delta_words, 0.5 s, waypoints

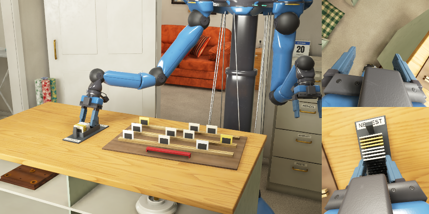R -335 578 1608, -18 90 -39, -91 0 42, 49. L 626 482 1464, 2 88 -48, -100 0 -5, 94. Base. Camera 629, 0 30 96, 100 -1 0

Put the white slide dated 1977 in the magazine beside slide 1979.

R right 0 tipaway 0 open 13 L right 0 B500500500
